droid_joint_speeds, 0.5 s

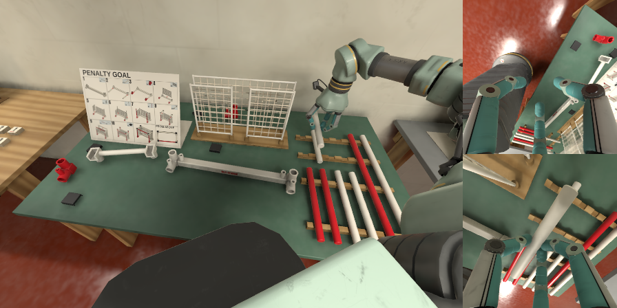R joints 106 70 -112 83 -114 99 -77, 469 -525 166, 1 0 -100, -52 -85 -1, 11, tips 0 -23 146, 6 7 143, -5 7 143. L joints 118 59 -86 107 -125 146 21, 405 328 384, 0 -1 -100, 89 45 -1, 52, tips 0 34 147, 29 -17 147, -29 -17 147. Torso joints 308. Base. Head -22 48. Camera 98 -31 611, 62 -25 -74, -38 -93 0

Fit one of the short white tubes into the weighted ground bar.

[0.14, -0.21, 0.05, 0.48, 0.04, 0.12, 0.66, 1.00, 0.000, 0.000, 0.000, 0.000, 0.000, 0.000, 0.000, 0.000, 0.000, 0.00, 0.00, 0.00, -0.01, 0.00, 0.00, -0.01, 0.63, 0.000, 0.000, 0.000, 0.000, 0.000, 0.000, 0.000, 0.000, 0.000, -0.001, 0.000, 0.000, 0.000, 0.00, 0.00]
